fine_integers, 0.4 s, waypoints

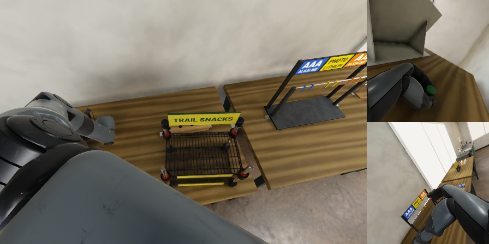R 470 -435 522, 53 76 -37, 82 -57 1, 96, tips 17 -13 122, 29 106 123, 6 107 125, -18 107 121. L 196 721 23, 5 85 -53, 100 -4 2, 26, tips 17 -24 124, 25 -66 125, 6 -68 124, -13 -40 67. Base. Camera 111 33 780, 47 25 -85, 47 -88 0
47037,-43539,52167,-19858,-10503,-13458,9600,1676,-1288,12185,2908,10616,12341,560,10676,12452,-1798,10689,12101,19597,72053,2301,-16413,-15976,-9309,2618,1710,-2417,12351,2523,-6592,12461,560,-6778,12423,-1311,-4028,6668,0,0,0

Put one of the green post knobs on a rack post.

47056,-43547,52147,-19857,-10503,-13459,9600,1691,-1269,12220,2860,10565,12398,560,10632,12460,-1832,10600,12179,19595,72057,2298,-16413,-15975,-9309,2498,1713,-2303,12346,2524,-6601,12469,560,-6256,12425,-1324,-3990,6636,32,0,4
